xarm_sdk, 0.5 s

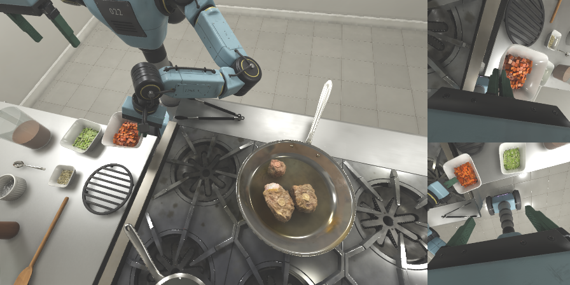R 357 3 369, 0 0 -100, 0 -100 0, 110. L 458 193 130, 27 -35 -90, 11 -92 39, 4. Camera 675 539 666, -40 -19 -90, -27 96 -8
right.set_servo_cartesian([356.7, 3.1, 369.0, -179.9, 0.0, 0.0])
right.set_gripper_position(850)
left.set_servo_cartesian([457.9, 192.7, 129.5, 156.7, -11.8, 12.1])
left.set_gripper_position(30)

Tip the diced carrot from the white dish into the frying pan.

right.set_servo_cartesian([356.5, 3.2, 369.1, -180.0, 0.0, 0.0])
left.set_servo_cartesian([452.0, 317.4, 140.3, 156.3, -12.1, 16.8])
left.set_gripper_position(3)
